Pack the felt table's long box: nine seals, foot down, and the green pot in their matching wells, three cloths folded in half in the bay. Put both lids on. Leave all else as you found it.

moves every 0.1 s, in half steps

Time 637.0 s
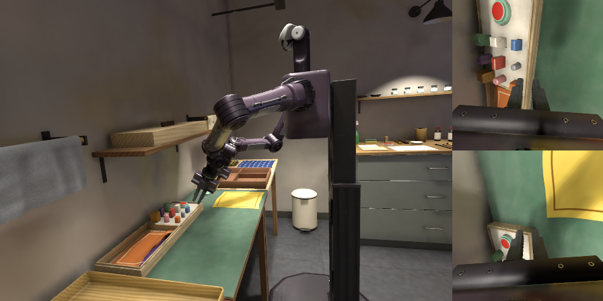C510 R472601577451586513583550477014e566555626 L458601526452587513584550477014e505503451

Re520516486
Re520516486
Re517512488
Re515510488
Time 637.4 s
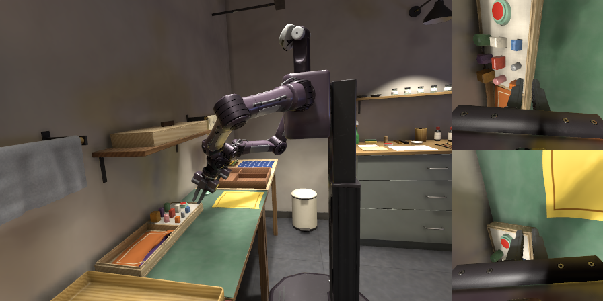C510 R473601577452587513584550477014e571559623 L459600526452587513584550477014e505503451

R504500502500500500522e516510486 L502498502500500500522
R509500507500500498500e515510488 L509500509500500498500
R516500516498500496500 L518500516498500496500
R529504529497500492500 L531502527497500492500
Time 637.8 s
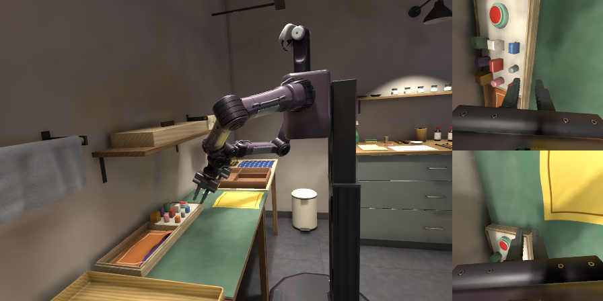C510 R475601579454588512585547477018e575561621 L461601528454588513585548477032e504503452

R542506541497500488500 L542506541495500487500
R555508550496500483500 L555508554496500483500
R564510561494500481500 L564510561494500479500
R569514566494500479500 L569514566492500479500e471516581
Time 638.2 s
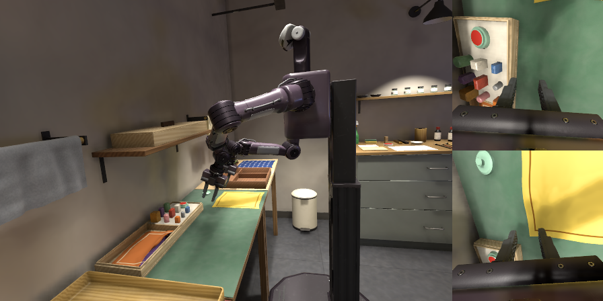C510 R487603591466594508590535475036e588566614 L473603540466594509590535475036e499506463

R569516568496500477500 L569516568494500479500e477516586
R567520569496500477500 L567520567494500479500
R565524569494500477500 L567524569494498477500
R563526567494500477500 L565526569494498477500
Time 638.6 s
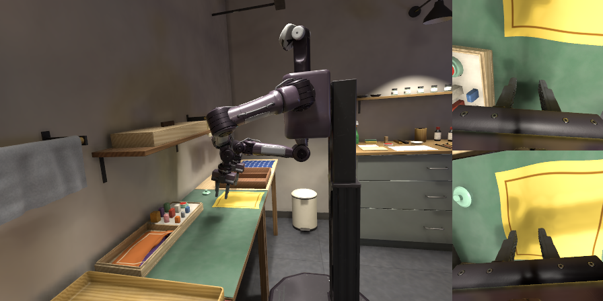C510 R502608606482598504595518475036e598567600 L488608556482598505595518475036e496511482

R561528567496500479500 L563526569494500479500
R559530567496500479500 L563528567494500479500
R558532564494498477500 L561532565494500479500
R543540549496498483500 L547542549496500483500
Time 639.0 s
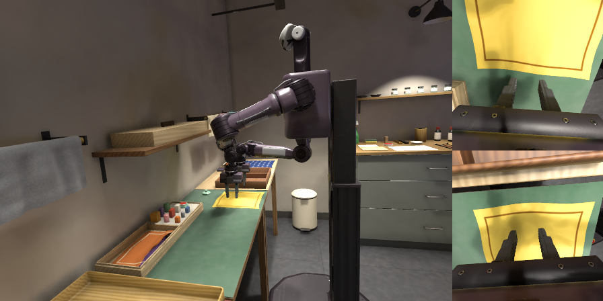C510 R514616620498600499597502475036e599567592 L501615570498600500597502474036e498518500

R527550529499500492500 L529550531
R515548514 L515548514500500498500e513520528
R506538503 L506538503
R500526498 L500526496
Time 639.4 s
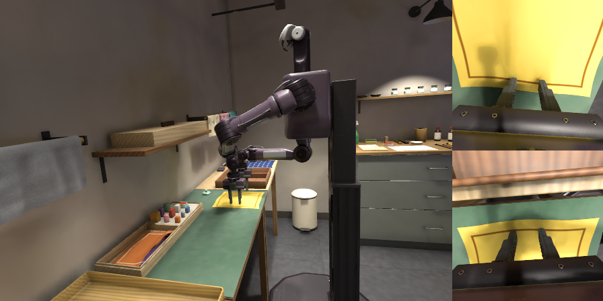C510 R517625623500600499597500475036e600568596 L503624573500600500597500474036e501523507

R500516496 L500518496
R500512498 L500512498
R502510498 L500510498
R500506498 L502506498
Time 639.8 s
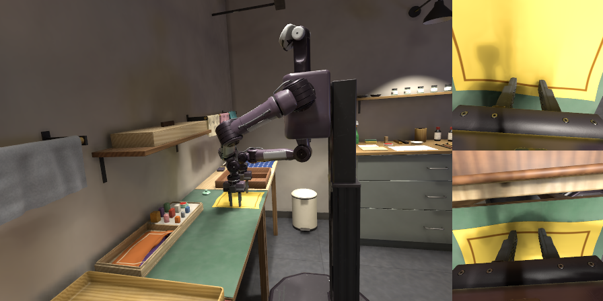C510 R516628623500600500597500475035e601568598 L503628573500600500597500474036e502525507

hold
hold
R500504498500500500497 L502502498500500500497
hold
hold
